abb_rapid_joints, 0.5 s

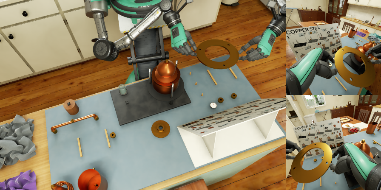R joints 62 3 -69 120 12 -101 119, 387 173 232, 26 65 -72, 93 -36 0, 9, tips 11 30 123, 15 65 125, 6 44 72, -10 40 64, -21 39 58. L joints 61 90 -56 94 139 -63 -9, 445 350 233, -20 -67 -72, -96 28 0, 9, tips 11 -30 124, 15 -65 125, 6 -44 73, -10 -40 64, -21 -39 58. Torso joints 311. Base. Camera 989 -93 929, -52 2 -85, 14 99 -7
T_ROB_R: MoveAbsJ [61.6,3.4,-69.2,119.7,11.8,-101.5,119.5], vmax, fine, tool0;
T_ROB_R: g_MoveTo 9.2;
T_ROB_R: Set_thumb [10.8,30.4,123.4];
T_ROB_R: Set_index [14.9,65.3,125.0];
T_ROB_R: Set_middle [6.4,43.8,72.2];
T_ROB_R: Set_ring [-9.9,39.9,64.2];
T_ROB_R: Set_little [-21.5,39.3,57.8];
T_ROB_L: MoveAbsJ [60.6,90.0,-55.7,93.7,139.3,-63.3,-9.1], vmax, fine, tool0;
T_ROB_L: g_MoveTo 9.2;
T_ROB_L: Set_thumb [11.3,-30.1,124.1];
T_ROB_L: Set_index [15.0,-64.9,125.0];
T_ROB_L: Set_middle [6.0,-43.7,73.0];
T_ROB_L: Set_ring [-9.8,-39.8,64.2];
T_ROB_L: Set_little [-21.4,-39.0,58.1];
Set_torso [311.1];
Set_base [0.0,0.0,0.0];

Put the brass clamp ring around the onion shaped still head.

T_ROB_R: MoveAbsJ [61.7,3.1,-69.2,119.7,11.6,-100.9,119.6], vmax, fine, tool0;
T_ROB_R: g_MoveTo 8.9;
T_ROB_R: Set_thumb [14.4,29.6,123.9];
T_ROB_R: Set_index [14.8,64.3,124.9];
T_ROB_R: Set_middle [6.3,43.8,72.0];
T_ROB_R: Set_ring [-9.9,40.0,64.1];
T_ROB_R: Set_little [-21.0,39.3,58.5];
T_ROB_L: MoveAbsJ [60.6,90.2,-55.7,94.8,139.7,-63.0,-8.9], vmax, fine, tool0;
T_ROB_L: g_MoveTo 8.4;
T_ROB_L: Set_thumb [15.5,-30.7,124.3];
T_ROB_L: Set_index [15.0,-63.7,124.9];
T_ROB_L: Set_middle [5.9,-43.7,73.3];
T_ROB_L: Set_ring [-9.9,-40.0,64.1];
T_ROB_L: Set_little [-21.2,-38.9,57.9];
Set_base [-7.2,-0.9,-2.7];
